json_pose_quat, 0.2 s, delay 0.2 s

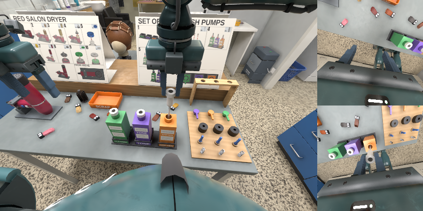R 366 -3 259, 0 -1 -100, 1 -100 1, 26. L 331 351 257, 1 0 -100, 6 -100 0, 76. Base. Head 5 46. Camera 110 7 465, 69 6 -72, 9 -100 0
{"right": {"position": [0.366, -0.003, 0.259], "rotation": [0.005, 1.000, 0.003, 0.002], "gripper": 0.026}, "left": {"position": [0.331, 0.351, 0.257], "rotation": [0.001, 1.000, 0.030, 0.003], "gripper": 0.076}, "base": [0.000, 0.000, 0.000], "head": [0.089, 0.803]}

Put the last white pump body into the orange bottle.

{"right": {"position": [0.367, -0.003, 0.211], "rotation": [0.004, 1.000, 0.003, 0.002], "gripper": 0.012}}
